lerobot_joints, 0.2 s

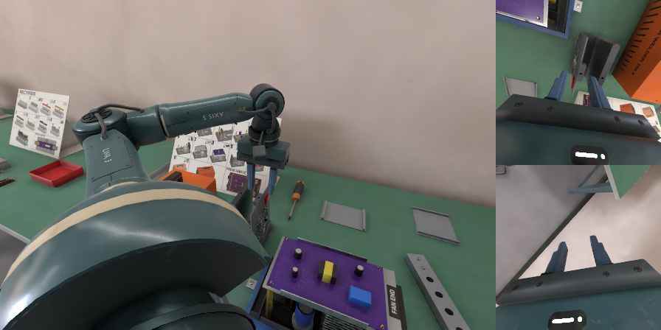R joints 112 106 -78 134 -84 96 -75, 306 -412 1070, 41 -1 -91, 89 22 40, 43. L joints 76 101 -67 114 -84 99 -125, 301 488 990, -2 1 -100, -67 75 2, 40. Torso joints 362. Base. Head 64 30. Camera 69 82 1316, 38 78 -49, 90 -43 0
{"right_j1.pos": 111.7, "right_j2.pos": 106.2, "right_j3.pos": -78.3, "right_j4.pos": 133.8, "right_j5.pos": -83.6, "right_j6.pos": 96.3, "right_j7.pos": -74.5, "right_grip.pos": 40, "left_j1.pos": 76.1, "left_j2.pos": 101.2, "left_j3.pos": -66.6, "left_j4.pos": 113.7, "left_j5.pos": -83.8, "left_j6.pos": 98.9, "left_j7.pos": -124.7, "left_grip.pos": 37, "t1.pos": 362.1, "forward.pos": 0.0, "left.pos": 0.0, "turn_left.pos": 0.0, "pan.pos": 64.3, "tilt.pos": 29.5}

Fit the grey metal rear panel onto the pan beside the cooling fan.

{"right_j1.pos": 111.7, "right_j2.pos": 106.2, "right_j3.pos": -78.3, "right_j4.pos": 133.8, "right_j5.pos": -83.7, "right_j6.pos": 96.3, "right_j7.pos": -74.5, "right_grip.pos": 40, "left_j1.pos": 74.4, "left_j2.pos": 101.8, "left_j3.pos": -68.9, "left_j4.pos": 113.9, "left_j5.pos": -84.8, "left_j6.pos": 94.6, "left_j7.pos": -125.3, "left_grip.pos": 37, "t1.pos": 362.0, "forward.pos": 0.0, "left.pos": -0.2, "turn_left.pos": 0.0, "pan.pos": 64.3, "tilt.pos": 29.5}
